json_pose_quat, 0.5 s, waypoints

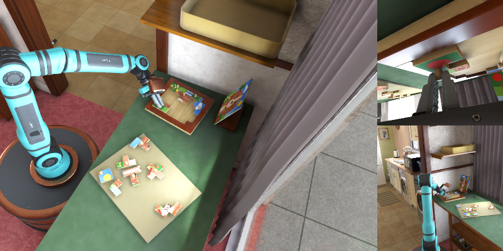R 619 261 49, 57 -49 -65, 65 76 0, 7. Camera 783 -594 1239, 0 54 -84, 99 13 8
{"arm": {"position": [0.619, 0.261, 0.049], "rotation": [0.389, 0.315, 0.853, -0.145], "gripper": 0.007}}

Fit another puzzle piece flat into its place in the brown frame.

{"arm": {"position": [0.619, 0.260, 0.042], "gripper": 0.000}}
